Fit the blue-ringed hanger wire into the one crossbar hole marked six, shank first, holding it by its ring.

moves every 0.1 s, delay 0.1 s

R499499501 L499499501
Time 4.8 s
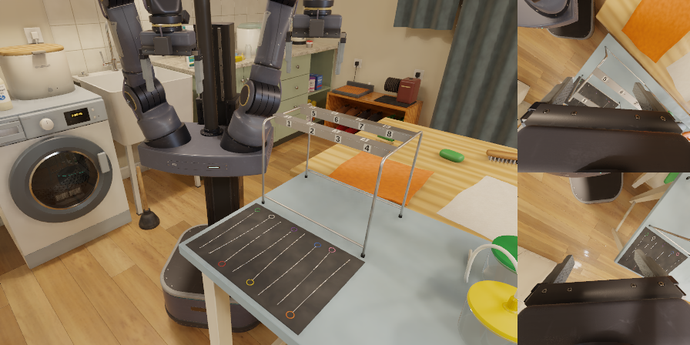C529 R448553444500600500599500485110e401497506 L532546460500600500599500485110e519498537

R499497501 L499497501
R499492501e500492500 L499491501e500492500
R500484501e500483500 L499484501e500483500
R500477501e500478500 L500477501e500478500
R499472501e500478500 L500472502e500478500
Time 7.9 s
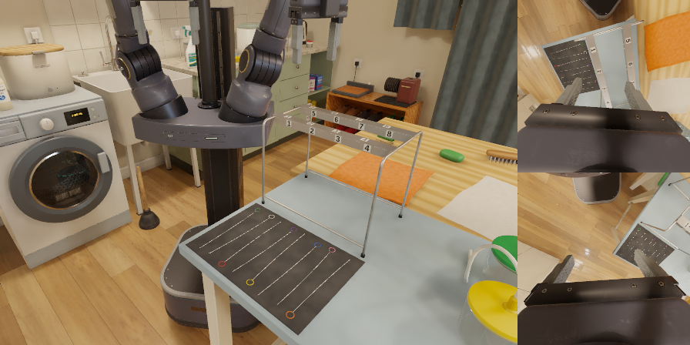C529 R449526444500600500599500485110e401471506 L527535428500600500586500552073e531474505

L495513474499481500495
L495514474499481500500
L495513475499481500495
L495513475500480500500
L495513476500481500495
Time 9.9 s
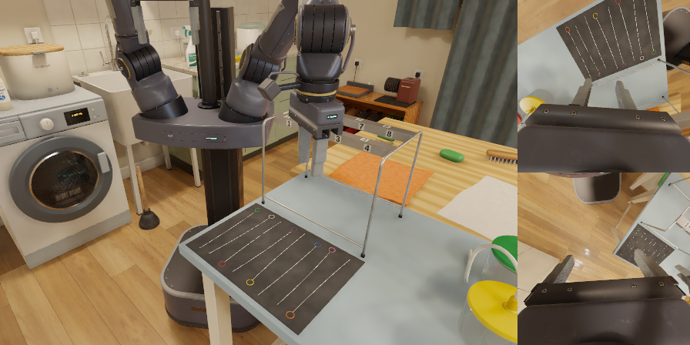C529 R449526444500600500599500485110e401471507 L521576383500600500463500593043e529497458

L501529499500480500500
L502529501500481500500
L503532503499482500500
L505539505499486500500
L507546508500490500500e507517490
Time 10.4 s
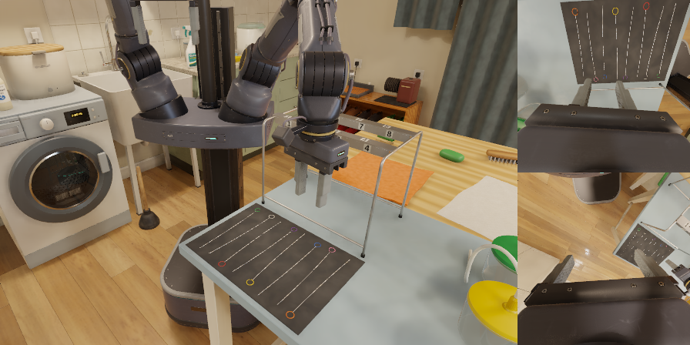C529 R449526444500600500599500485110e401471507 L523593382500600500434500575043e528502454

L507541509
L507530508
L504514505
L500504503
hold
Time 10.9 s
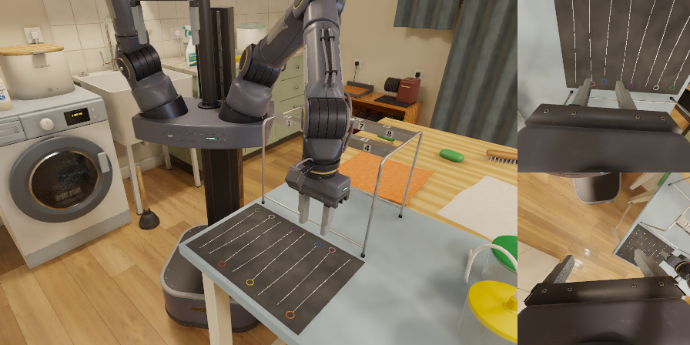C529 R449526444500600500599500485110e401471507 L526609385500600500430500571043e531507451

hold
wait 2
L499498501
L499497502
hold
hold
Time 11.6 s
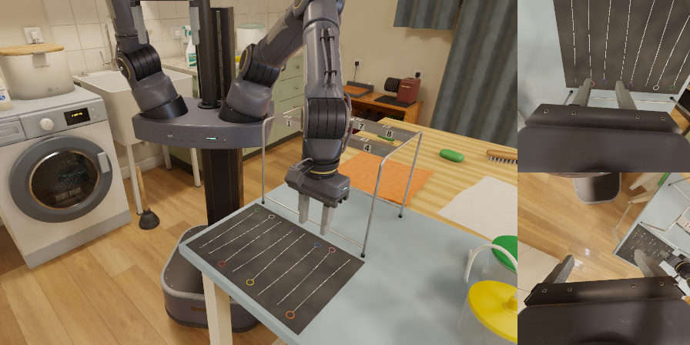C529 R449526444500600500599500485110e401471507 L526608386500600500430500571043e531506451

hold
L502506504500499499479
L505513508
L507518511
L508519511
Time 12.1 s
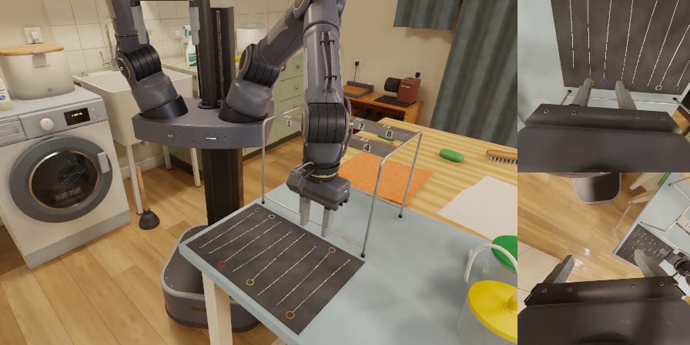C529 R449526444500600500599500485110e401471507 L528613388501600500429500570031e532507451

L507520510
L505521509500499500500
L503517506
L502512503
L501508502
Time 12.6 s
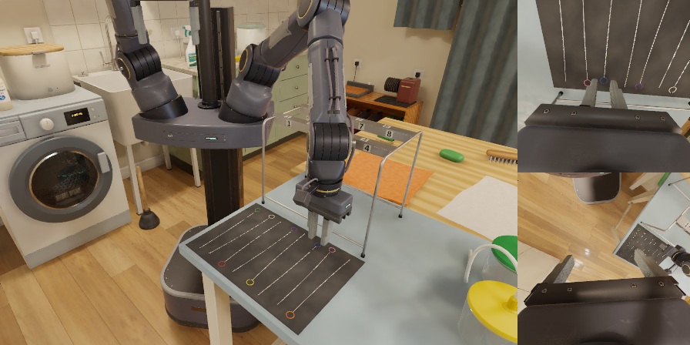C529 R449526444500600500599500485110e401471507 L531623391500600500428500570022e533511449

L500506501
L499504501
L499503501
L499501501
hold
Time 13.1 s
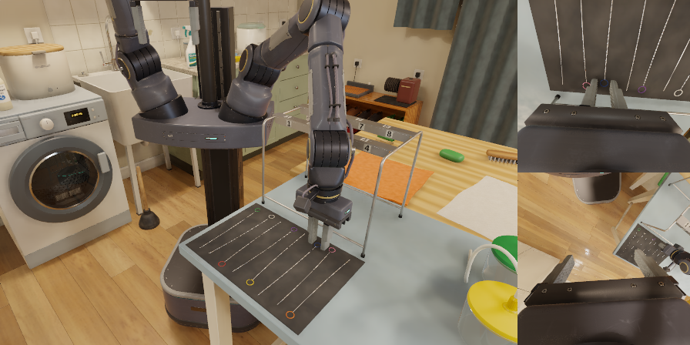C529 R449526444500600500599500485110e401471507 L531626391501600500428500570022e533513448

hold
L499499501
L499500501
hold
hold
L499500501500500500492
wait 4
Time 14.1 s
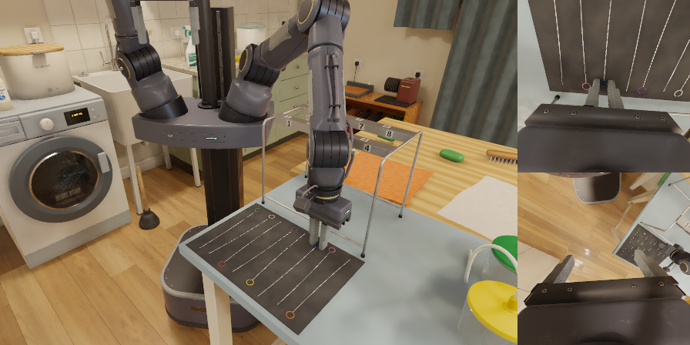C529 R449526444500600500599500485110e401471507 L531626391500600500428500570014e533513448

hold
L500500501500500500494
hold
hold
L500500501499500499503
hold
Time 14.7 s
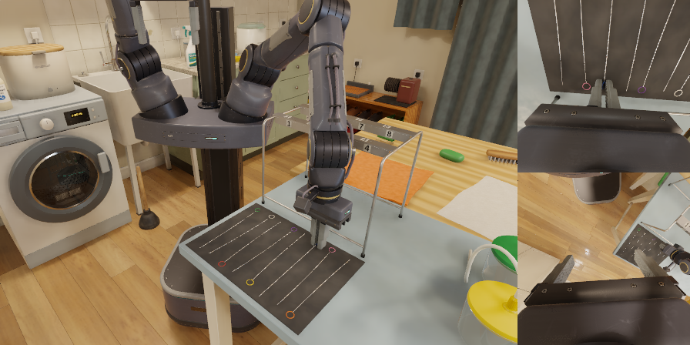C529 R449526444500600500599500485110e401471507 L531626391500600500428500570007e533513448

hold
hold
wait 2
L499500501500500500497
hold
hold
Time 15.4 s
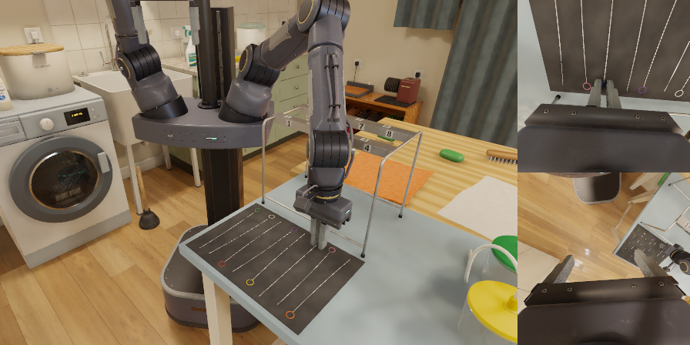C529 R449526444500600500599500485110e401471507 L531626391500600500428501570009e533513448

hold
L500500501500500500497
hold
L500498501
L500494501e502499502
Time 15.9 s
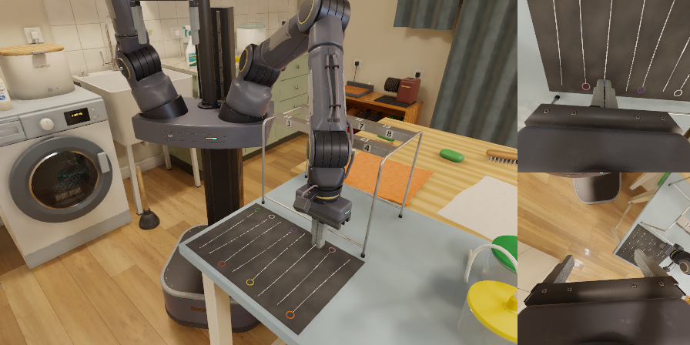C529 R449526444500600500599500485110e401471507 L531626391500600500429500570001e533513449

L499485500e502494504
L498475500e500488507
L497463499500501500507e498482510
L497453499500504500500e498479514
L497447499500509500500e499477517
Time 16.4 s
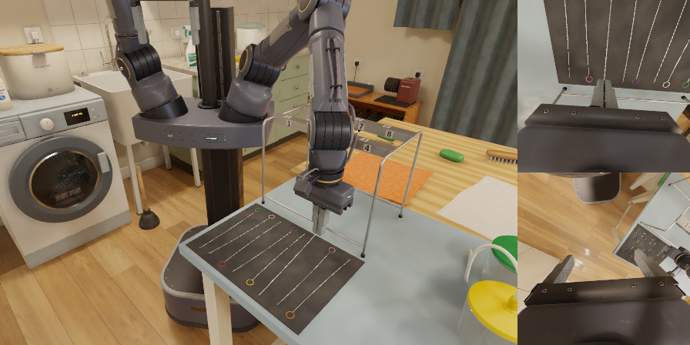C529 R449526444500600500599500485110e401471507 L530611390500600500430500572001e534505454

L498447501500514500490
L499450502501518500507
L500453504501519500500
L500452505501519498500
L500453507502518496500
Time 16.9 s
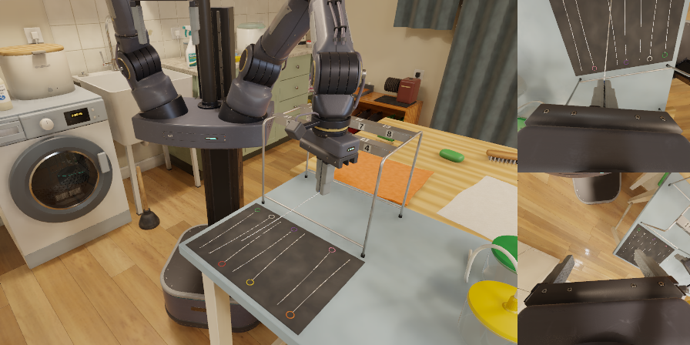C529 R449526444500600500599500485110e401471507 L530585391501600501455500589001e533494463

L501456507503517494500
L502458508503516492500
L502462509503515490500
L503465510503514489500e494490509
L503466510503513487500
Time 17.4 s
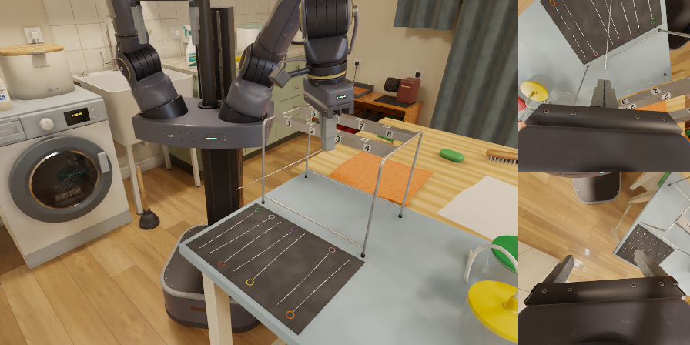C529 R449526444500600500599500485110e401471507 L532564395517599503483500598001e530487469

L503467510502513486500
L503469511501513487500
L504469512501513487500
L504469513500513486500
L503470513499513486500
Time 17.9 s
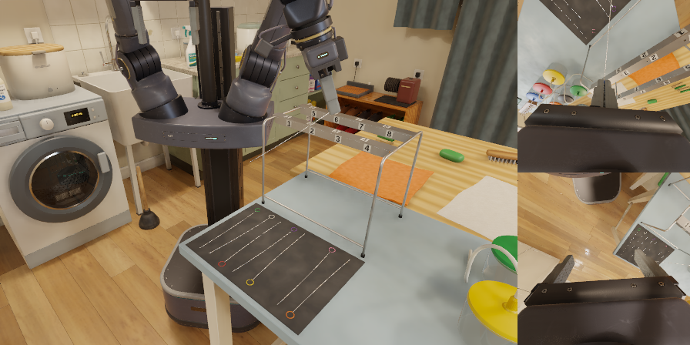C529 R449526444500600500599500485110e401471507 L534548400540592497507500600001e526481478

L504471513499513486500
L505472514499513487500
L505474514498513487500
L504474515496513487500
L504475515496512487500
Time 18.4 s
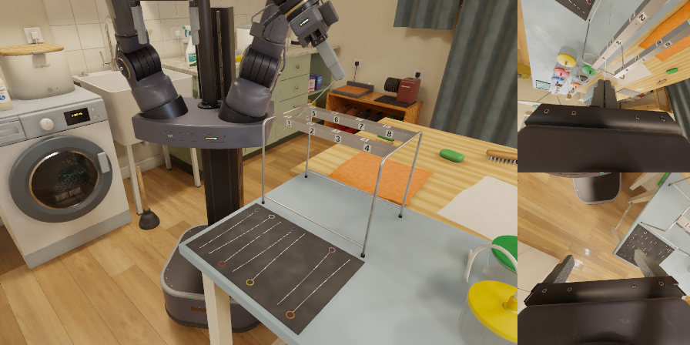C529 R449526444500600500599500485110e401471506 L537534407558579482530500595001e526475492

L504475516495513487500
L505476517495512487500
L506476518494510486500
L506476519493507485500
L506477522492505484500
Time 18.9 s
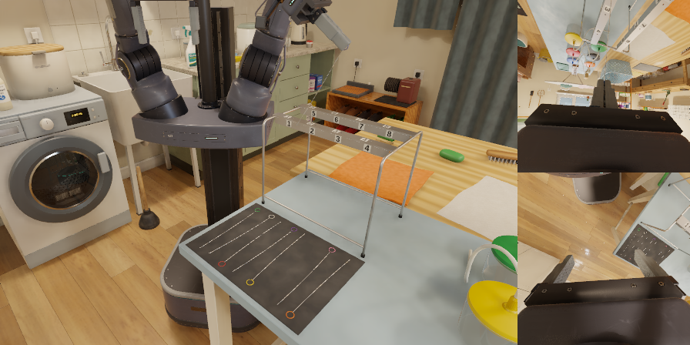C529 R449526444500600500599500485110e401471506 L540522415570560462548500588001e528472509

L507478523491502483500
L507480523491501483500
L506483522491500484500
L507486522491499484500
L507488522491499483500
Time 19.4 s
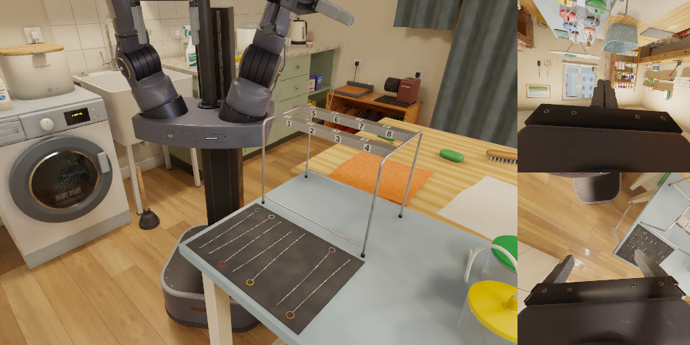C529 R448526444500600500599500485110e401471506 L544512426583530452550500587001e530473521

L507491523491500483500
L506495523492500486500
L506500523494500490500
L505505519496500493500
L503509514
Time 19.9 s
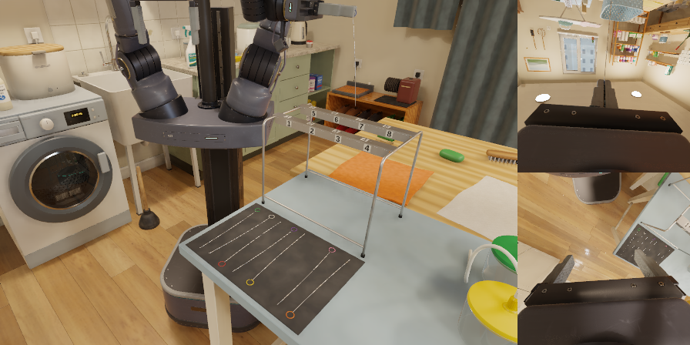C529 R449526444500600500599500485110e401471506 L548511437586504450550500586001e530474528

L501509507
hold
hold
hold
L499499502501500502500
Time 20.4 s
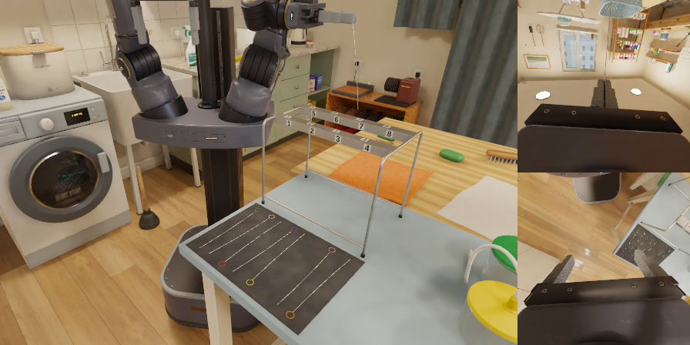C529 R449526444500600500599500485110e401471506 L548513439587504450550500587001e530474528

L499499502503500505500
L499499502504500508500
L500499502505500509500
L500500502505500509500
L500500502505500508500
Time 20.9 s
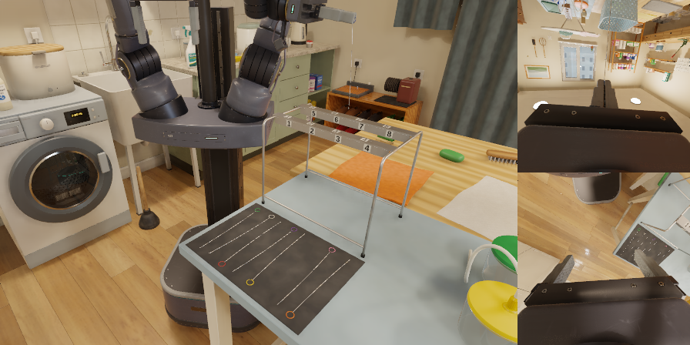C529 R449526444500600500599500485110e401471506 L549514439585518451550499587001e531475533

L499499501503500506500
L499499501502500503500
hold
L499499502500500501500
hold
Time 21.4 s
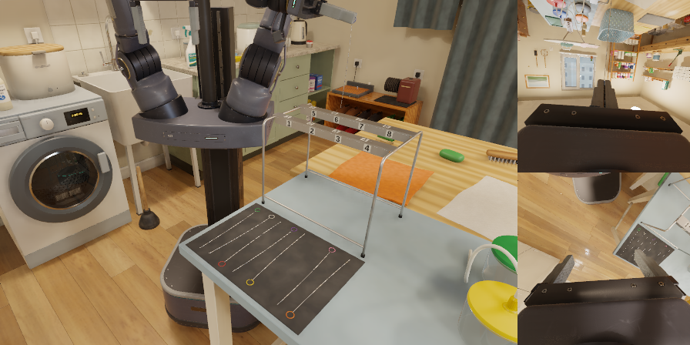C529 R449526444500600500599500485110e401471506 L549514439584525452550499587001e531475535

L499499501500500500500
hold
L499502501
L499504501
L500505501
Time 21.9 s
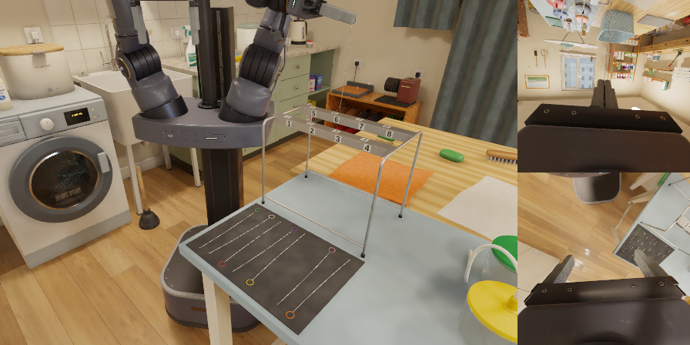C529 R449526444500600500599500485110e401471506 L548515439584526452550499587001e531475534

L500505502
L499505502
L499504501
L499503501
L499503501
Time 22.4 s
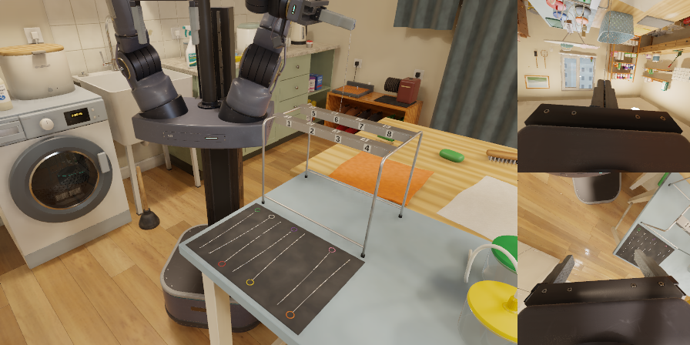C529 R449526444500600500599500485110e401471506 L549517439584526452550499587001e531475533

L499504501
L499505501
L499504502
hold
hold
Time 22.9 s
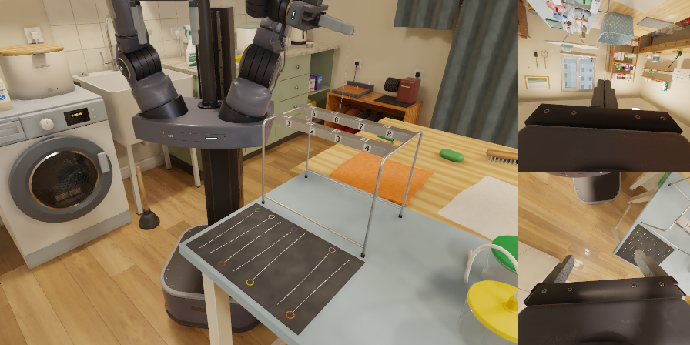C529 R449526444500600500599500485110e401471506 L548519439584525452550499587001e531475532

L500500501500500500508
L499505501
L499512501500500501500
L499522501502500503500
L499531502504500506500
L499535502504500508500
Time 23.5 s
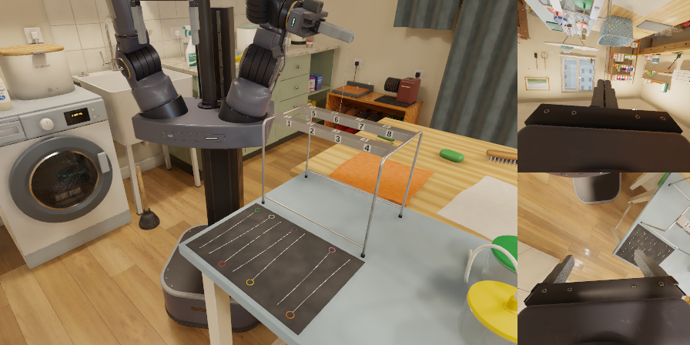C529 R449526444500600500599500485110e401471506 L549526439583529452550499587001e531474529

L500536502505500509500
L499536501505500509500
L499535501505500509500
L499536501504500509490
L499535502504500507508
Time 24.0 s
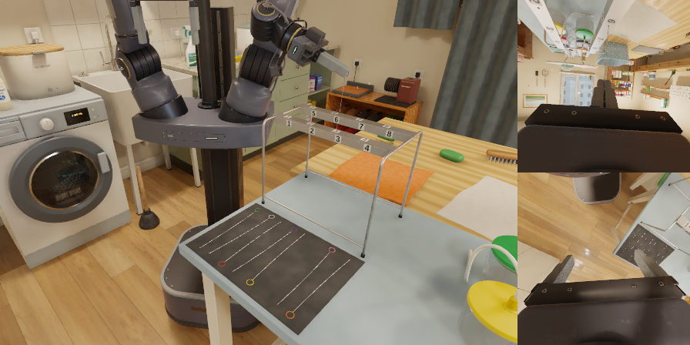C529 R449526444500600500599500485110e401471506 L549545439578545456550499587001e530472521

L499534502502500504500
L499532502
L499525501
L498516501500500500490
L499509501500500500508
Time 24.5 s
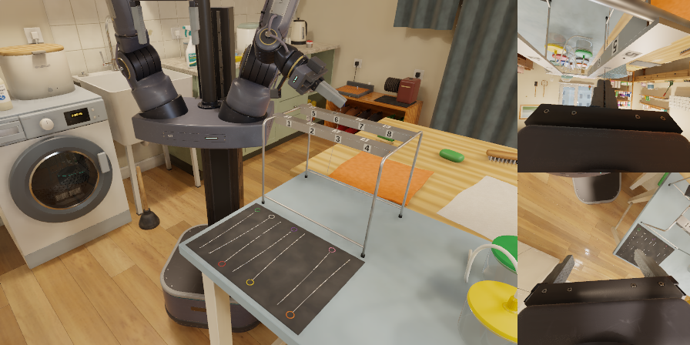C529 R449527444500600500599500485110e401471506 L549561439575550457550499587001e529472508

L499505502
L499502501
L499500501500501500490
L500499501500500500508
hold
